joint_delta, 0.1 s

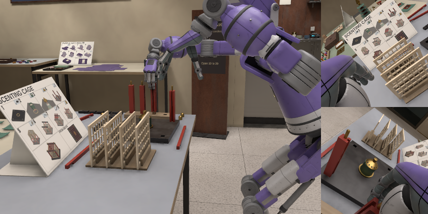R joints 116 39 -78 63 116 -79 -66, 605 -178 170, 0 0 -100, 5 100 0, 21, tips 16 28 124, 23 64 125, 7 63 125, -10 40 62. L joints -31 77 100 119 92 -90 15, 368 440 325, 0 0 -100, -100 0 0, 96, tips 15 12 123, 21 -106 124, 4 -106 125, -13 -107 122. Torso joints 361. Base. Camera 222 1402 481, 21 -95 -25, -98 -21 -2

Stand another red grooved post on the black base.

R535494515497501463527485t500507498i500497499m500496498r500500498 B500500500
